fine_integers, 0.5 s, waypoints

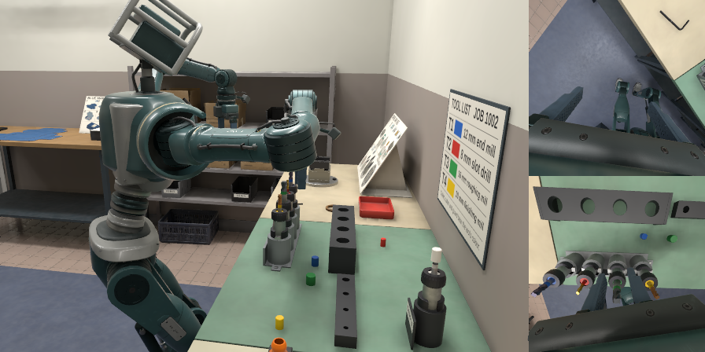R 358 -258 194, 0 0 -100, -35 -94 0, 35. L 341 239 231, 0 0 -100, 0 -100 0, 110. Base. Camera -183 -1179 512, 41 87 -27, 90 -43 0
35774,-25793,19435,-30889,5614,28,3515,34099,23938,23080,31410,15,6,11000,0,0,0

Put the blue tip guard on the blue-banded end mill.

34957,-35394,5609,-31093,4361,28,3515,34097,23946,23078,31418,17,9,11000,12,-2,1
